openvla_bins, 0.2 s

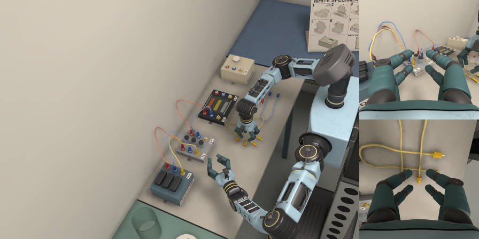R 330 76 1899, 16 59 79, 81 38 -45, 25, tips 19 -21 131, 19 21 131, -19 21 131, -19 -21 131. L 156 184 1721, -39 -68 62, 91 -38 15, 25, tips 19 21 131, 19 -21 131, -19 -21 131, -19 21 131. Base. Camera 1615, -13 -62 -77

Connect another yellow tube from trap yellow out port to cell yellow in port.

128 131 132 128 129 129 48 128 130 128 128 126 128 128 126 128 128 130 128 128 128 128 128 128 128 56 128 128 128 128 128 128 128 128 128 128 128 128 128 128 128
